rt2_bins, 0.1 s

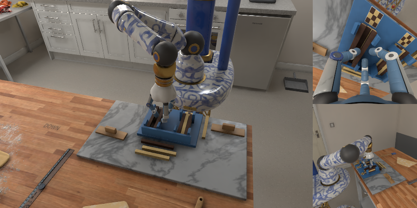R 414 -40 69, 0 -5 -100, 3 100 -5, 25, tips 0 -21 147, 17 10 147, -18 10 147. Base. Camera 1013 133 625, -74 -24 -63, -29 96 -3

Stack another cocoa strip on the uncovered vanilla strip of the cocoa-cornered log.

0 130 128 134 128 128 129 211 128 128 128 128 128 128 128 128 128 128 128 128
